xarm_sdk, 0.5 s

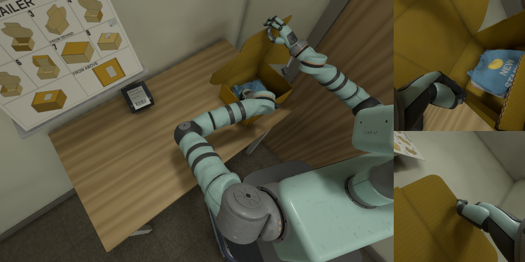R 625 -107 367, 85 30 -42, 34 30 89, 0, tips 40 72 62, 18 67 106, 3 68 105. L 479 -9 131, 8 2 -100, -100 4 -8, 0, tips 13 -41 102, 18 -45 106, 4 -41 105. Base. Camera 66 353 897, 40 -14 -91, -28 -96 3
right.set_servo_cartesian([625.4, -107.2, 367.4, 115.4, 8.8, 113.8])
right.set_gripper_position(0)
right.move_thumb(40.4, 72.5, 62.0)
right.move_index(18.3, 67.0, 105.8)
right.move_middle(3.5, 67.9, 104.8)
left.set_servo_cartesian([478.8, -9.1, 131.2, -175.7, 1.3, -92.3])
left.set_gripper_position(0)
left.move_thumb(12.7, -40.8, 102.0)
left.move_index(17.6, -45.2, 105.5)
left.move_middle(3.7, -40.6, 105.0)
base.move(0.0, 0.0, 0.0)

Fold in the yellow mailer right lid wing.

right.set_servo_cartesian([624.4, -107.9, 365.4, 115.5, 8.9, 113.8])
right.move_thumb(40.6, 72.1, 61.6)
right.move_index(18.3, 63.7, 105.8)
right.move_middle(3.4, 67.9, 104.8)
left.set_servo_cartesian([479.8, -8.8, 130.4, -175.8, 1.4, -92.3])
left.set_gripper_position(1)
left.move_thumb(14.1, -45.4, 100.6)
left.move_index(17.3, -36.6, 102.3)
left.move_middle(3.6, -38.4, 103.5)
base.move(0.1, 0.0, 0.0)
